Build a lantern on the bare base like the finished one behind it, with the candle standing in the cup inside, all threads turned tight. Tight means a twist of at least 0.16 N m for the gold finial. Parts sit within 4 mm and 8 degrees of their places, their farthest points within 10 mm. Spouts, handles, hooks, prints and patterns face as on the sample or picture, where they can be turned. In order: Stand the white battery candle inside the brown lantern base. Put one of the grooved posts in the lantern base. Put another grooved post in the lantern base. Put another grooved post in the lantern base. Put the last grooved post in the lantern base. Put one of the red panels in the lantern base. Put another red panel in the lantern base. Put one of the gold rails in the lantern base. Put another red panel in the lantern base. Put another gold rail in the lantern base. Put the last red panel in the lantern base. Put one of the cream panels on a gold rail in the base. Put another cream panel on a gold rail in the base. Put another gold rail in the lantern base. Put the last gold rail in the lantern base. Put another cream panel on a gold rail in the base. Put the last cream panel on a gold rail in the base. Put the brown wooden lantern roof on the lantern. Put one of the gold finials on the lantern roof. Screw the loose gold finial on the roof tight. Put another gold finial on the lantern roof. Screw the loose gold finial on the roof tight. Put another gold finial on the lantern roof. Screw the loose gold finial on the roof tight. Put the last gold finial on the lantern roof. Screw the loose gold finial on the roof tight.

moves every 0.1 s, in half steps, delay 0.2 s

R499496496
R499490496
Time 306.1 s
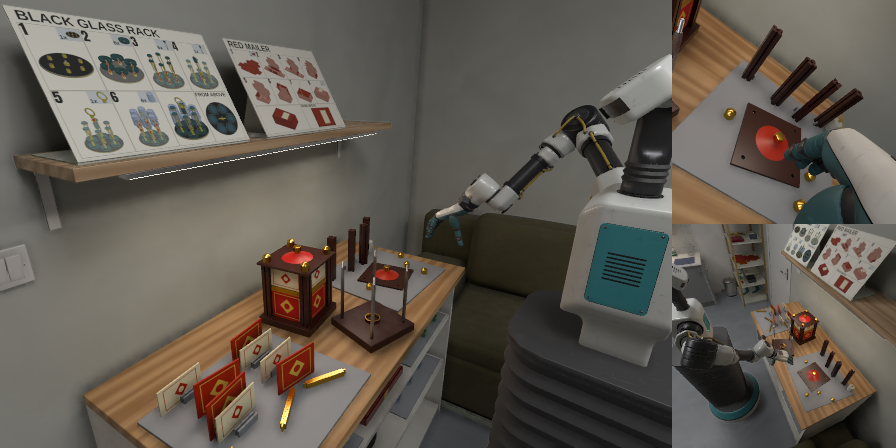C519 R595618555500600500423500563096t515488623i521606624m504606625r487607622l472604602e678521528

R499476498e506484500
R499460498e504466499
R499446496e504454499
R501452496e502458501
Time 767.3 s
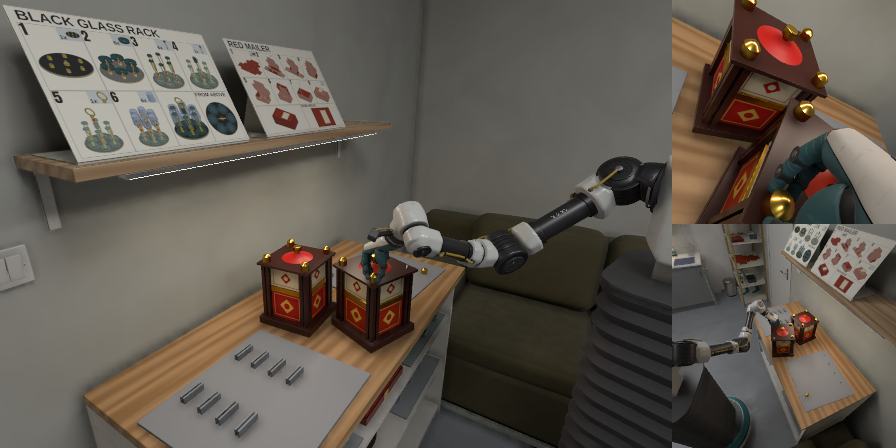C519 R529621488500600499457501590017t515530624i524563626m506563624r490541557l478541551e614596481

R507494504502554499500t500501500i500499500m500499500r500499501l500499501
R507494504502528499500t500498500i500502500m500502500
R507496502500498500500t500497500i500504500m500504500r500499500
R504496501500470500500i500504500m500504500
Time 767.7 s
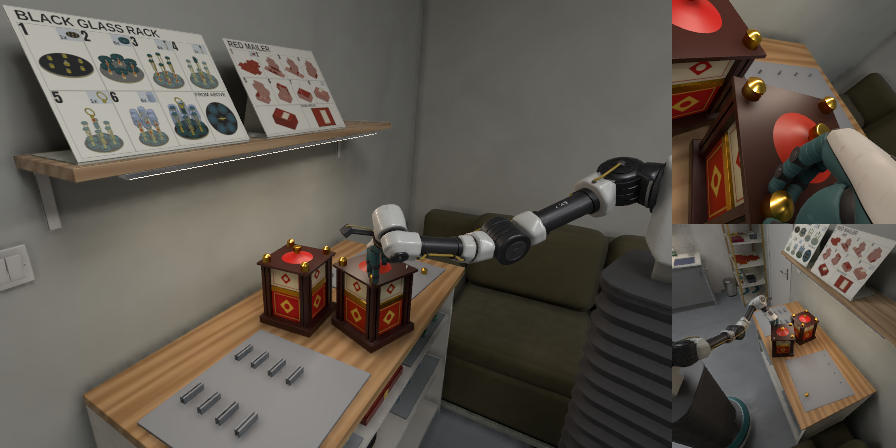C519 R529620488500600500502500600020t515529625i524564626m506563625r490542557l478541551e608583472

R502498501500444500500m500502500
R502498501500426500500t500499500
R502498501498408501500
R504496501498396501500
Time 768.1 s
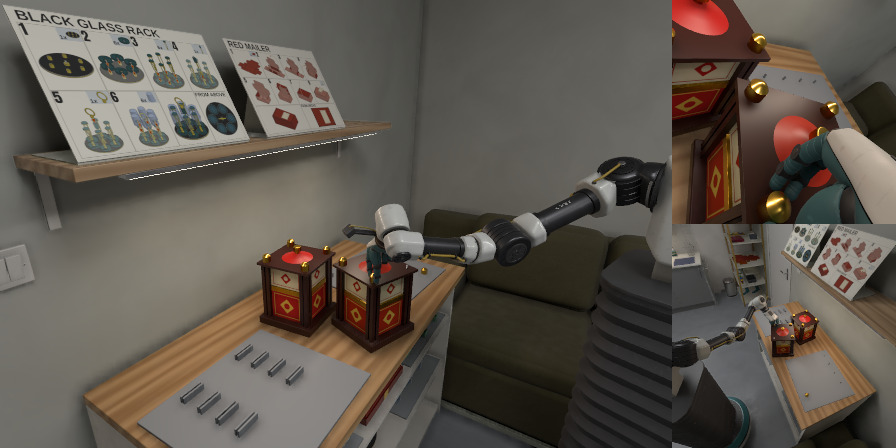C519 R529620488500600501478499598026t515526624i524568626m506567625r490542557l478541552e613594479

R504494501500388500500
R504494499501386502500i500501500r500499502l501500502
R501496498498384501500m500501501l501500503
R503496497498384501500r500499506l500499503
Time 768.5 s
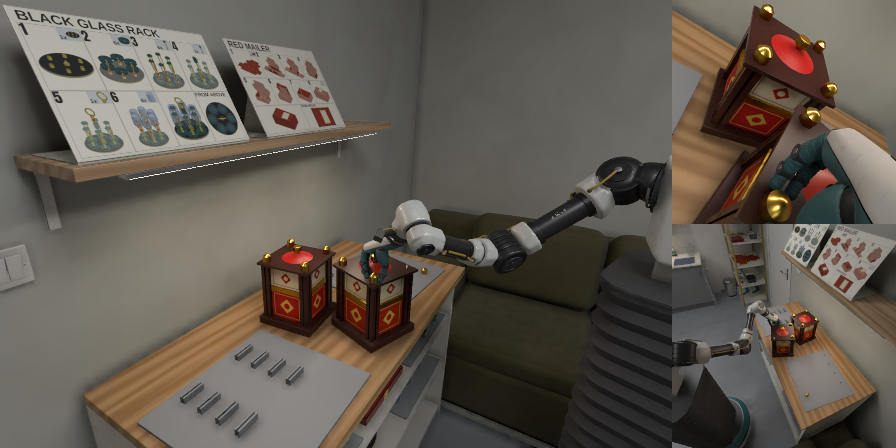C519 R529620489500600501420500560027t515525625i524568626m506567625r490541557l478541552e621603502

R503494497498386499500r500499504l501497503
R503494497498390499500m500501500l501498503
R501494498496400501500r500500502l501499503
R500494500496408501500r500500502
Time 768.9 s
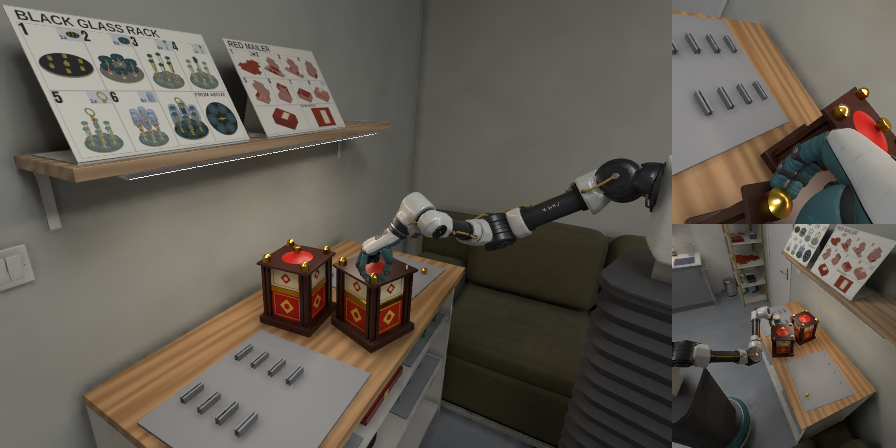C519 R529621488500600501401500485028t515525625i524569626m506568625r490540562l479539556e624593526

R500494500498412499500t500506500i500493500m501495500r500501503l500501503
R500494500498416499500l500501502
R501496498498420501500i500498500m500495500
R504496499498436501500t500504500i499500499m500500499
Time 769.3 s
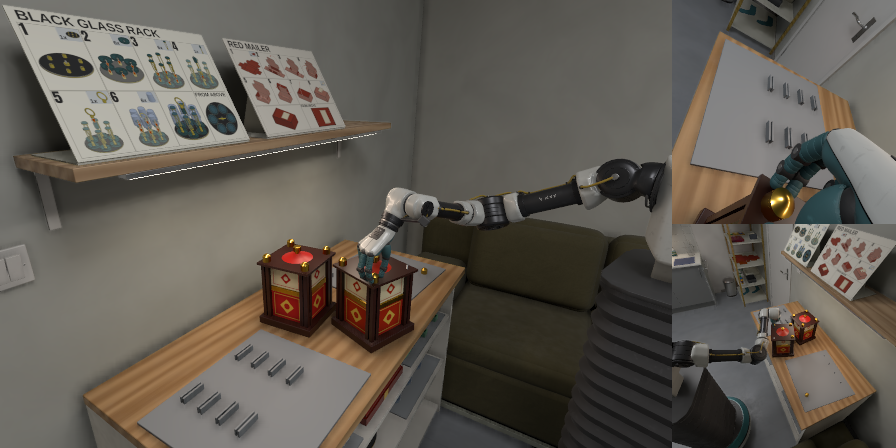C519 R529620489500600501429501429023t515528625i524567626m506567626r490540565l479539559e620586526

R506496498498458501500t500505498i499493498m500497498l500500499
R506496498500478500500t500510497i499491498m500496498r500500497l500500497
Rm500495499l501500497
Rr500500497
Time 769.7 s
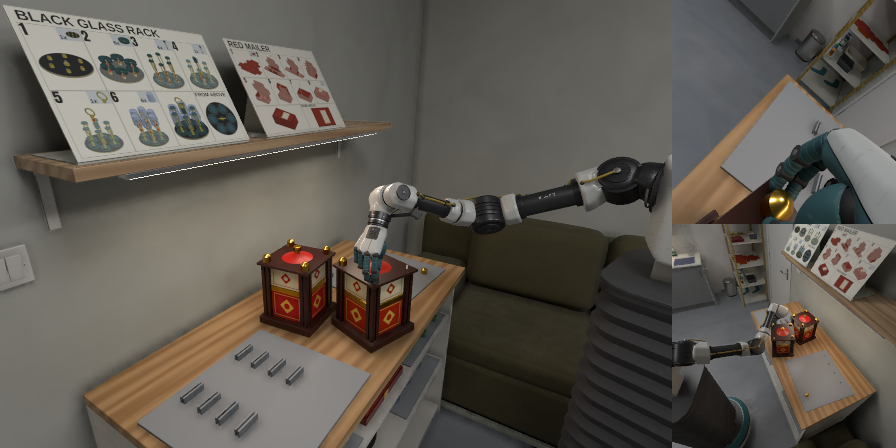C519 R529620488500600499461499408019t515530624i524564626m506565625r490541565l479539559e614584518

Rr500500497l501501498
Rt502511497m500495498l500500498
R504496501501508502500t502513496i499493498r500500497l500500498
R504496501501520502500r500500497l500500498
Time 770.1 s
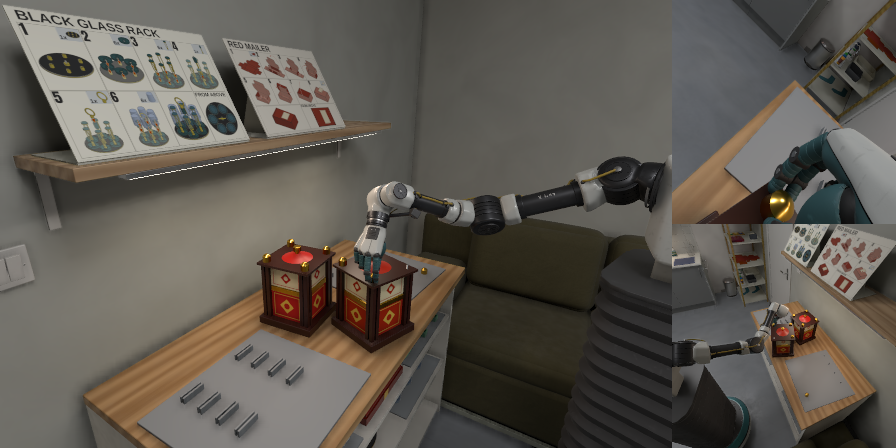C519 R529620488500600499463500407018t515530624i524563626m506564625r490541561l479540556e614584517

R505496503500542500500l500501498
R504496501500564500500t502509498i498495499m500496499r499501497l500501498
R504496501500580500500l500501498
R504496499500586500500t502510497i498493498m500495498
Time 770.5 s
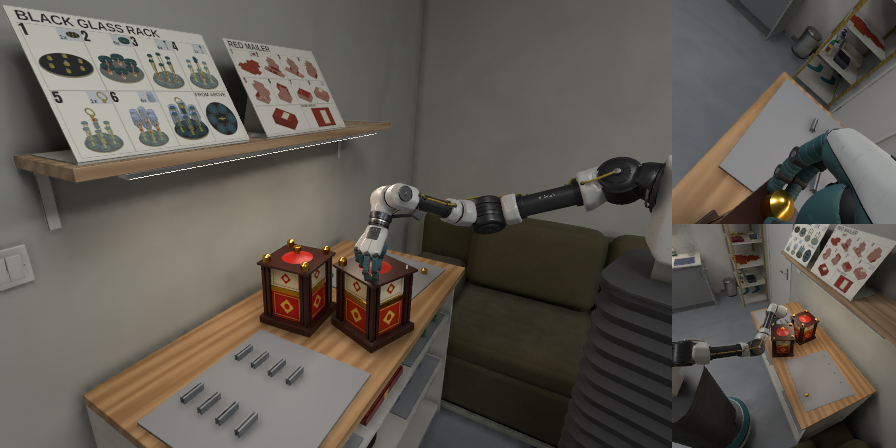C519 R529620488500600499446500416017t515531624i525563626m506564625r490541558l479540553e619585525

R504496499500586500500t502513496i498491497m500494497r500501499l500501499
R504496499500594500500m500493497r500502499
R504496499500602500500m500494498
R502496499500610500500
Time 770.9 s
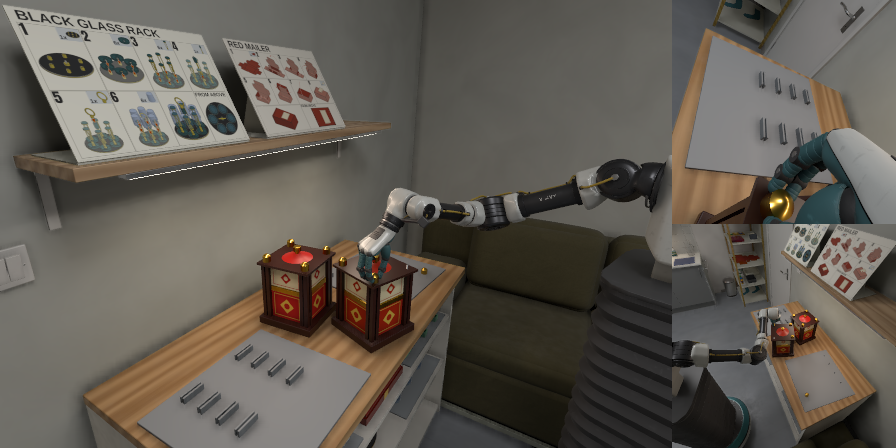C519 R529620488500600500409500459017t515531624i524563626m506564625r490542556l478541551e624590529

R502496501502616501500
R502496501502618499500
R502496501502618499500
R503496503502614499500t500513496i499492498
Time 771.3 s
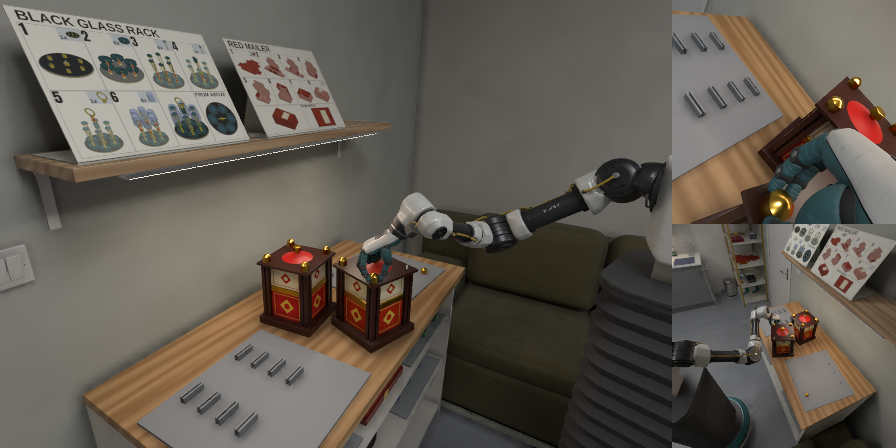C519 R529620488499600499406500533017t516531624i524563626m506564625r490543556l478542551e622603506

R503496503504612499500t500510497i499494499m500497499
R505494503504604499500i499495499
R505496503504590499500
R505496503502574499500t500506498i499497499m500498499
